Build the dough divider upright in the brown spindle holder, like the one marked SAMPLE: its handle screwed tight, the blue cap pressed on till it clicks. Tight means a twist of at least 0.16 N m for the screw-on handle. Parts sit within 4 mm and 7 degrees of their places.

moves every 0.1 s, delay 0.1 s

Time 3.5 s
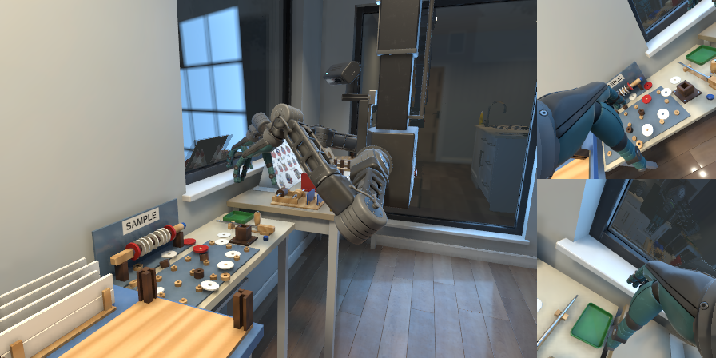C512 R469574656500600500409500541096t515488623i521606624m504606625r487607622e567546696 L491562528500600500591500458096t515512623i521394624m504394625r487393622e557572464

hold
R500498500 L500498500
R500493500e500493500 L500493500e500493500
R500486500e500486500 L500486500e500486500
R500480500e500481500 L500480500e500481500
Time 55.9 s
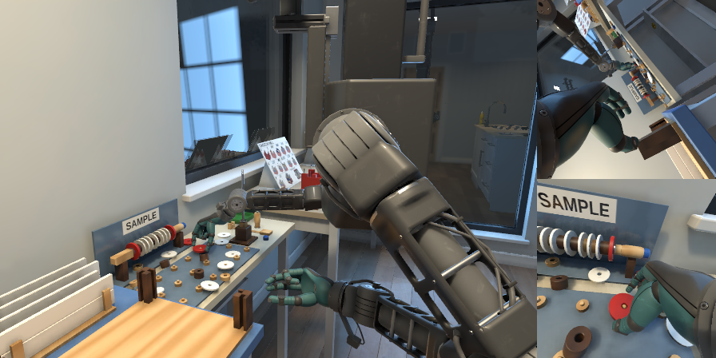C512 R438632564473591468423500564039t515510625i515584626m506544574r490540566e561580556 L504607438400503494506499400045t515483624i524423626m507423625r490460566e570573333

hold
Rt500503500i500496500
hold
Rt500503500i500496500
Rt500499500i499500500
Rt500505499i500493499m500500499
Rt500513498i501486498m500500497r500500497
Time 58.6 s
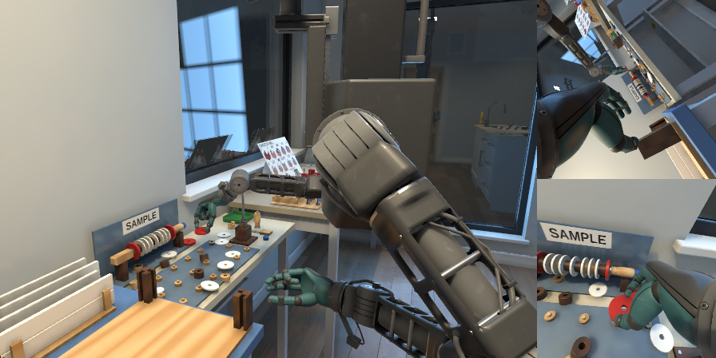C512 R441612567473591467422500563025t515519624i515572625m506545563r490543556e564575562 L504607438400503494506499400045t515483624i524423626m507423625r490460566e570573333

R516453517500496500500t500510498i501490498
R515453518500496500500t500512498i501488498
R515453519500496499500t501510498i501490498
R516452519500496499500t501512498i501488498
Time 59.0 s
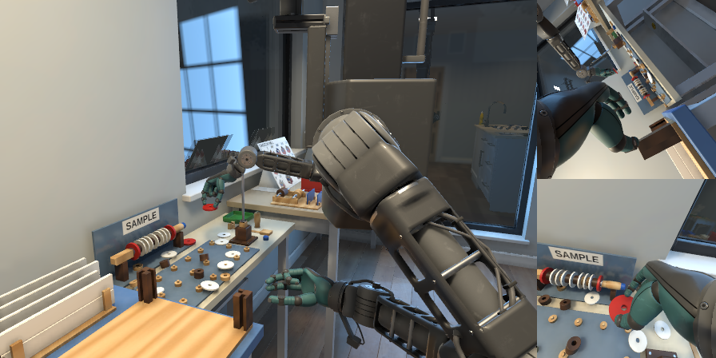C512 R448591574475591466419499558025t515519624i515573625m506545563r490543556e569565568 L504607438400503494506499400045t515483624i524423626m507423625r490460566e570573333

R517453519500496500500t501514497i501486497
R519455521499496500500t501516496i502484496
R520457523499496500500t501517496
R523461527500496500500
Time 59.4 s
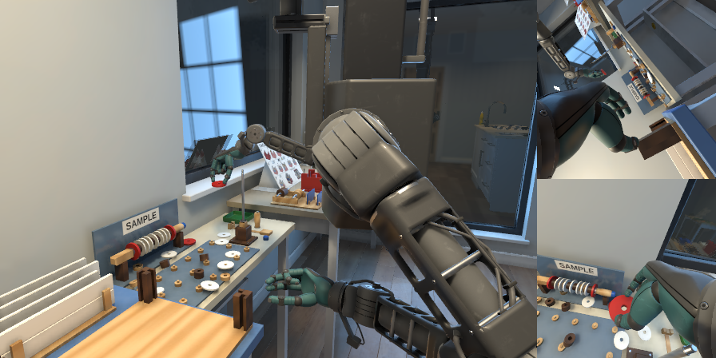C512 R456571583477591464416500554025t515519624i516573625m506545563r490543556e572560571 L504607438400503494506499400045t515483624i524423626m507423625r490460566e570573333

R526468531500496499500
R530479534500495499500
R533489537500496500500
R535500538500496500500t501514498i501486497
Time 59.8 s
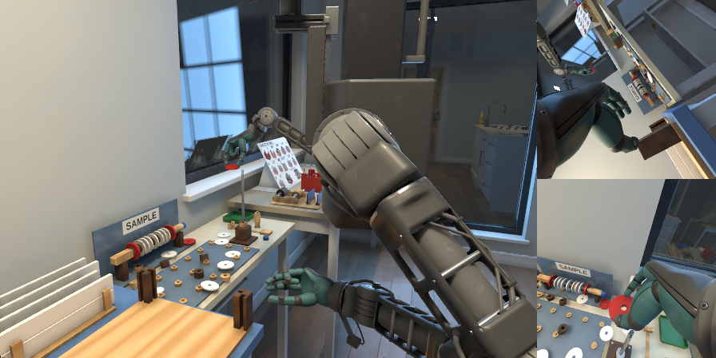C512 R469559596480591463412500548025t515519624i516573625m506545563r490543556e573559571 L504607438400503494506499400045t515483624i524423626m507423625r490460566e570573333

R533507535500496500500t501516497i501484496
R521504518500496499500t501517497e506500498
R509498501500496499500e504497500
R502496495t501514497i501486497
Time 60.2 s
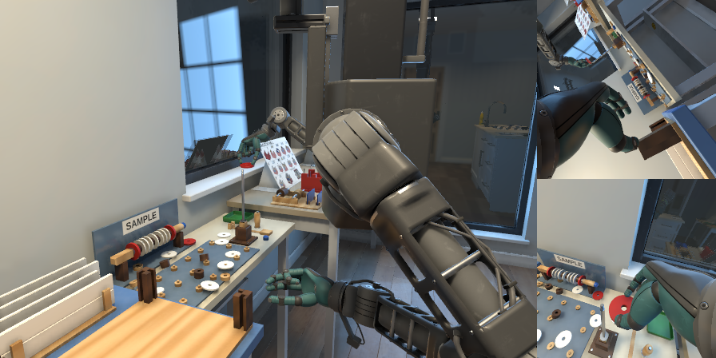C512 R481560607482591462410500543025t515519624i515572625m506545563r490543556e575560569 L504607438400503494506499400045t515483624i524423626m507423625r490460566e570573333

Rt501508498i501492498
Rt501506499i501494499
hold
R499500499t500507499
R496500491498500501500
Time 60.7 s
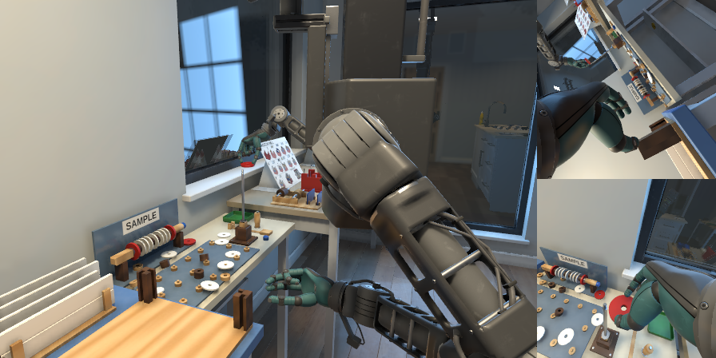C512 R481560605483591462409500542025t515519624i516572625m506545563r490543556e575560570 L504607438400503494506499400045t515483624i524423626m507423625r490460566e570573333

R493501483495500502500
R491502481494500502500
R492503483494500502500
R495505489
